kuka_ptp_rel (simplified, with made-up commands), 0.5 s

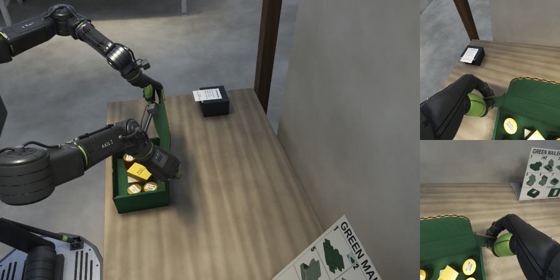R joints 108 36 -122 98 73 -51 113, 565 -136 191, 0 45 -89, 82 -51 -26, 0, tips 13 45 123, 23 56 123, 6 60 125, -10 43 56, -22 42 51. L joints 92 44 -100 100 64 -66 110, 562 161 191, 4 -45 -89, -77 -58 26, 0, tips 13 -45 123, 22 -55 124, 7 -60 125, -10 -43 56, -22 -42 51. Torso joints 447. Base. Camera 529 -906 989, 16 73 -67, 98 -20 1

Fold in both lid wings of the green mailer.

R: PTP_REL {A1 0.31, A2 -2.68, A3 0.28, A4 2.13, A5 -3.36, A6 -7.40, A7 15.30}
L: PTP_REL {A1 0.02, A2 -2.97, A3 0.10, A4 1.52, A5 -3.02, A6 -7.52, A7 12.98}
L: SET_index({index_x 0.6, index_y -1.8, index_z 0.5})
L: SET_middle({middle_x -0.6, middle_y 1.1, middle_z -0.8})
